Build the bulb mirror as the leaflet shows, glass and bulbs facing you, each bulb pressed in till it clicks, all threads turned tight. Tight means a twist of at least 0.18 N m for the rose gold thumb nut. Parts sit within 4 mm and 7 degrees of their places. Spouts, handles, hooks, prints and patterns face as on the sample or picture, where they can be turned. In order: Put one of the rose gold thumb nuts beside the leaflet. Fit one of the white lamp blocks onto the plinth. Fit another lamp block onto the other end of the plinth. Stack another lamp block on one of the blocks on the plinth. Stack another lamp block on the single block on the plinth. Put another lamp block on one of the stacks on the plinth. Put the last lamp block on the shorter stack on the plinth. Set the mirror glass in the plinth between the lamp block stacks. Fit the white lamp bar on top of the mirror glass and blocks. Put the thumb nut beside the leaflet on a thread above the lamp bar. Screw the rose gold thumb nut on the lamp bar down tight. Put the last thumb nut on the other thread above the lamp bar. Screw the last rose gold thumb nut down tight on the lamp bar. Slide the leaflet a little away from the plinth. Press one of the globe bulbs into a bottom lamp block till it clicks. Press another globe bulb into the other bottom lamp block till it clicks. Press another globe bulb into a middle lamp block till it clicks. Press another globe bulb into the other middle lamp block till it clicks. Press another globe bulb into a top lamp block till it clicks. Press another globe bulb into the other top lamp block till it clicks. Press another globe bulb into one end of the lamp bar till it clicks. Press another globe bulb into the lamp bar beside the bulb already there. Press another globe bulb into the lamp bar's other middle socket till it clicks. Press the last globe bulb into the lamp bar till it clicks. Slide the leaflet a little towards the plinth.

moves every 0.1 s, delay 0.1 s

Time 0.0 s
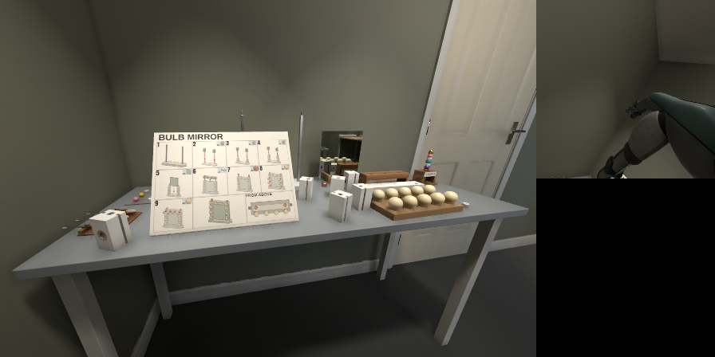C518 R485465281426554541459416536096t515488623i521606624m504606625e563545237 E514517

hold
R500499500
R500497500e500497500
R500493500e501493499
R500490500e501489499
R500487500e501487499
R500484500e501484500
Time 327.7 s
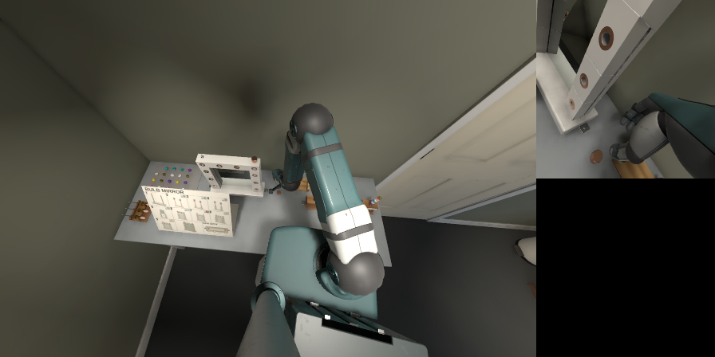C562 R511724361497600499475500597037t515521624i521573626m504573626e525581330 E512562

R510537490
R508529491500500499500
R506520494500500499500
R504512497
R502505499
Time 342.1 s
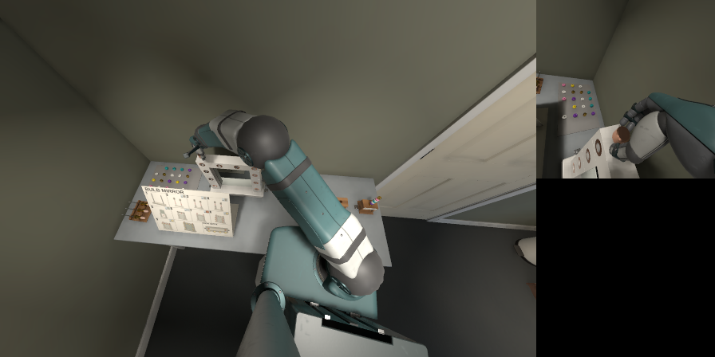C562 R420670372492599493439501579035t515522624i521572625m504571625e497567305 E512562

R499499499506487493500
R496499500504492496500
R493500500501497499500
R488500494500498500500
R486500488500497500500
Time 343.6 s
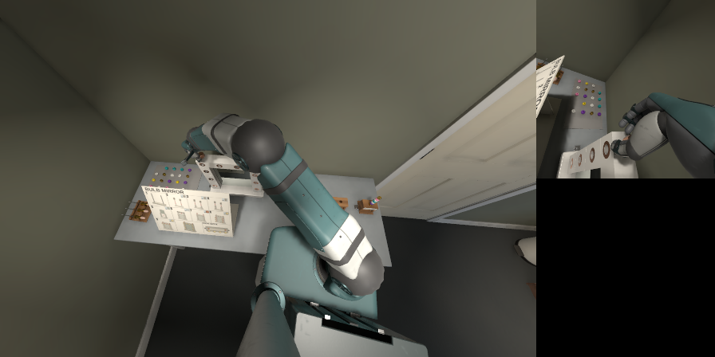C562 R417670367500600500426501567023t515528624i521566625m504566625e494567303 E512562

R519500511500504500500t500506498i500497499m500496498
R522500518500505500500t501512497i500493498m500491497
R521501521500505500500t502516495i499490497m500486496
R512501520t501513496
R499501516t499509497i498485496m500496499
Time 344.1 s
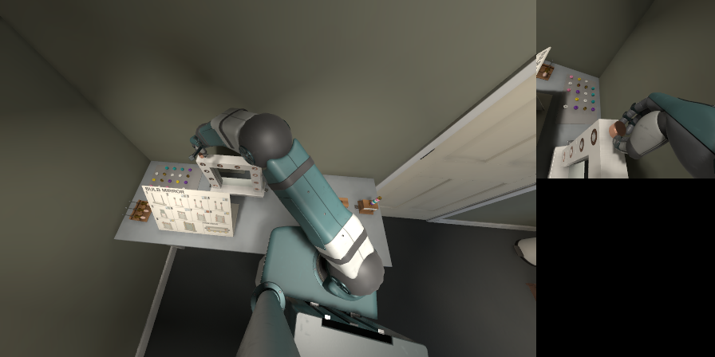C562 R424670374500600500430500571013t517536622i522568625m504561624e498566305 E512562

R486500504500499499500t500504499i500491498
R480500491500497499500t500495502i500502501m500503501
R479499482500496500500t502484505i500509503m500506502
R482500476500496500500t508483505
R491502474500497500500t514485505
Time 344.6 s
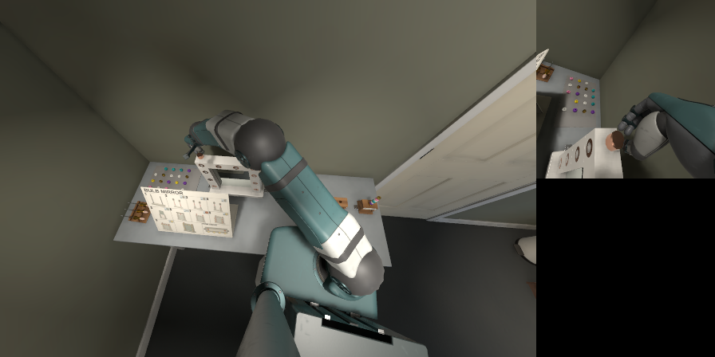C563 R417670373500600500427500569013t496534621i521562624m504563625e494570304 E512562

R499502477t522494504
R503501491500500500500t513503500
R505500501t504505499
R504499504t500506499
Rt497505499
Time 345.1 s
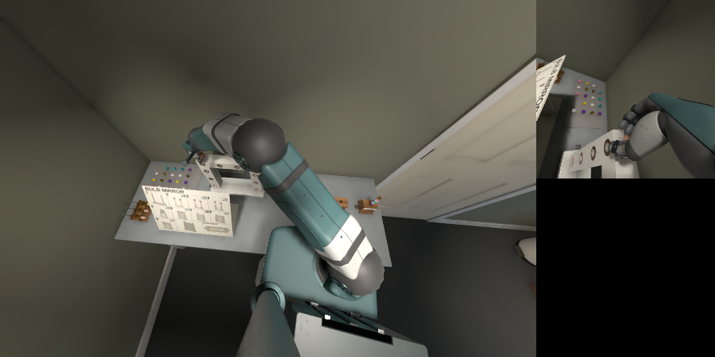C562 R417670367500600500426500567025t518525625i521565625m504565625e494567302 E512562

Rt498503500
hold
R503500502
R512500506500502500500m499499500
R521500512500504500500
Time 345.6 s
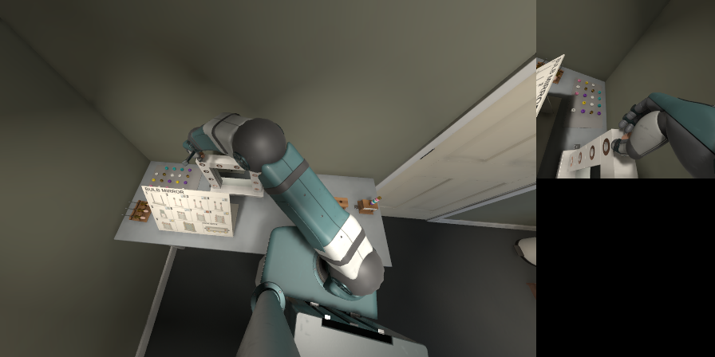C562 R418670368500600500426500567022t515529625i521565625m505567626e495566303 E512562

R524500518500505500500
R520501519500505500500m500491497
R508501518i500492499
R494500513i500492499m500499500
R483500501500498500500i500497500m500501501
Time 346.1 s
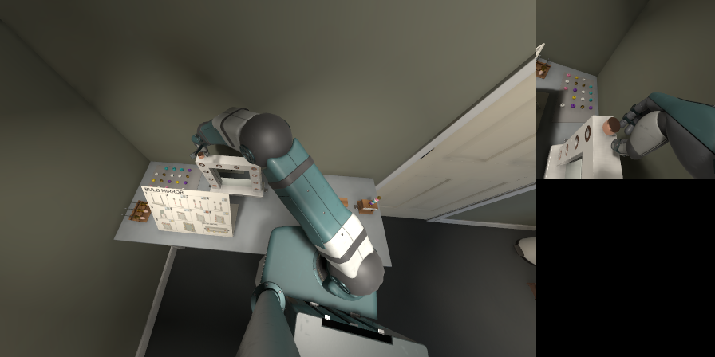C562 R423670377500600500430500572020t515529625i521564625m504563625e497568307 E512562

R480501489500496500500i499500500
R481499482500496500500i500501500
R484500479500496500500t508504500
R493500482t510509499
R506500487t506508499
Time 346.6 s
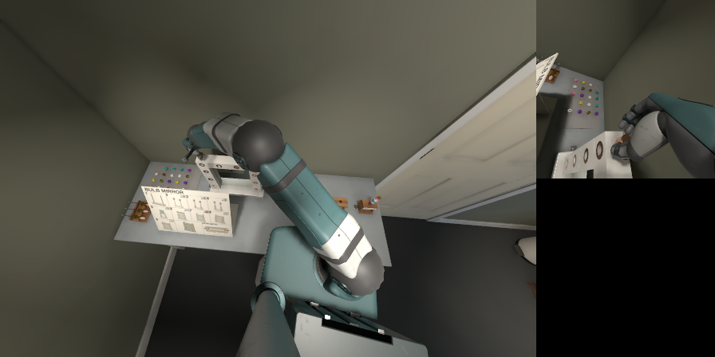C562 R416670370500600500426500567024t514526625i521564625m504564626e494569304 E512562

R518499499500502501500t501502500
R522499510500504500500t498500500
R522501518499505500500m500494498
R519502520499504499500t498499500m500490497
R510501519m500492497
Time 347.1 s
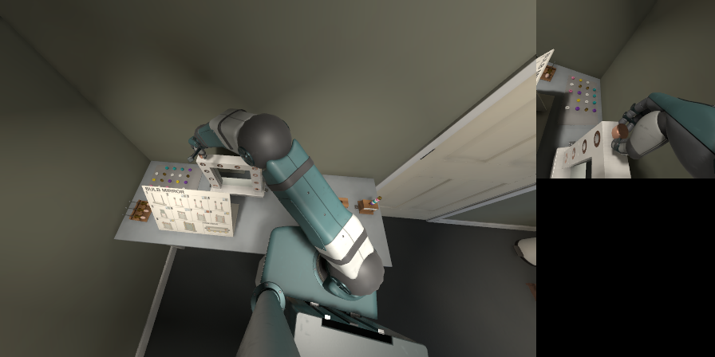C562 R424670373499600500429500571024t516530624i522571626m504567626e498565304 E512562

R496500514500501500500i499492498m500498499
R484500502500499500500i499497499m500501500
R480501490500497500500
R481499482501496500500i500501501
R484500479501496500500t508504500
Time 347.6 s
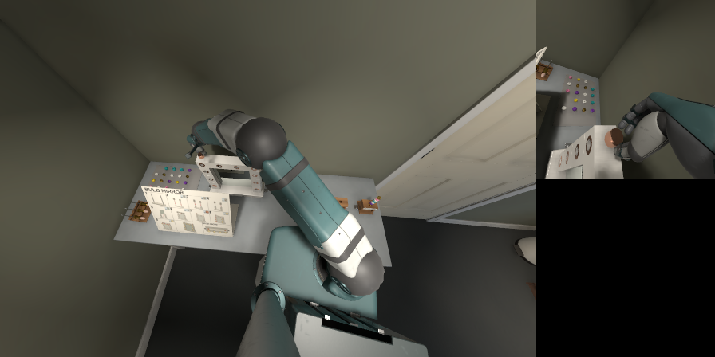C562 R419670374500600500428501570026t507523625i521564625m504564625e495569306 E512562

R493500481500497500500t511509499
R506500487500499500500t507509499
R518499499500502501500t501502500
R522499510500504501500
R522501518499505500500t498498500
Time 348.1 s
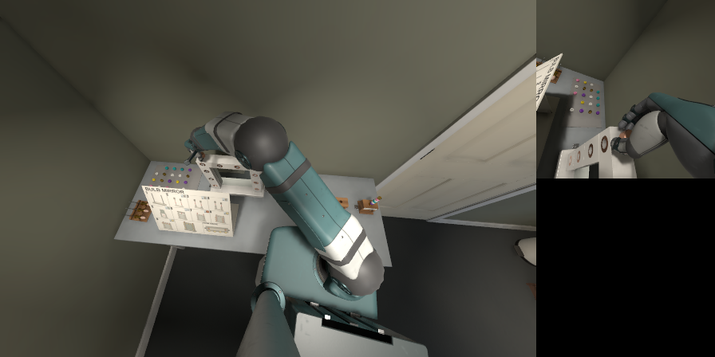C562 R420670369499600501427499568024t517530624i521565626m505573627e496566303 E512562

R519501520499504499500m499490497
R510501519i499493498m500492498
R496501514t499500500i499492498m500498500
R484500502500499500500m500501501
R480501490500497500500i499500500
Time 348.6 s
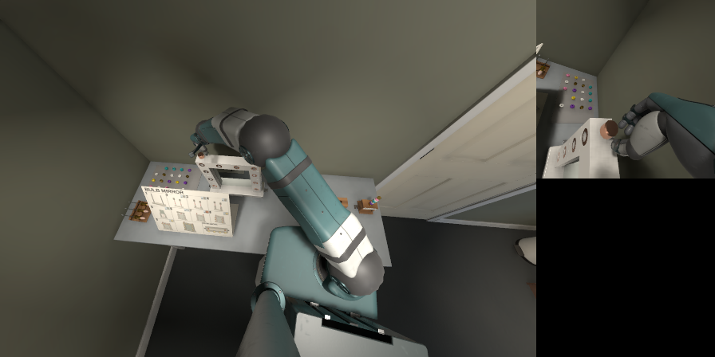C562 R422670377500600500430500571020t515529624i521564625m504563625e497568306 E512562

R481499482500496500500i500501500
R484499479500496501500t508505500
R493500481t511509499
R506500487t507509499
R518499499500501500500t501502500
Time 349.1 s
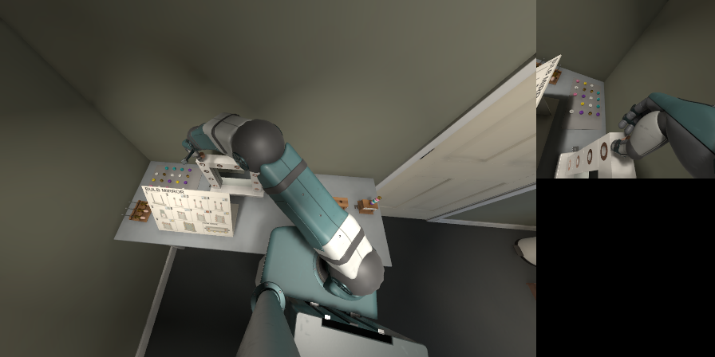C562 R417670368500600500426500568021t516529624i521564625m504565626e495568304 E512562

R522499510500503500500t498499500
R522501518500505500500
R519501521499505500500i500499500m500489496
R509501519i499493499m501491496
R496500513i499492499m500498499
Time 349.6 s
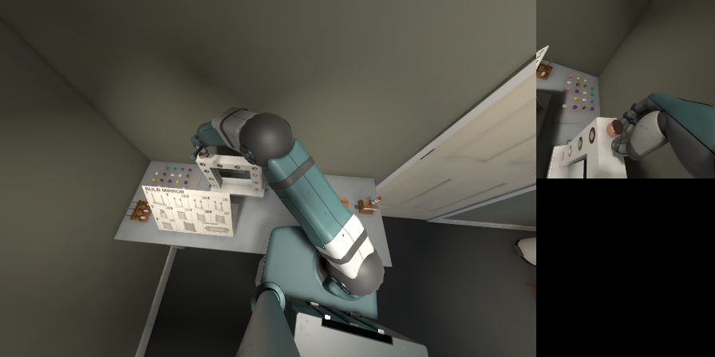C562 R425670375500600500430500572023t515529624i522569626m504564625e498566305 E512562

R484500502500498500500i499497500m500501501
R480501491500496499500i499500500m500503501
R481499483500495500500i500501500m500502501
R484499479500496501500t507505500
R494499481t509510499
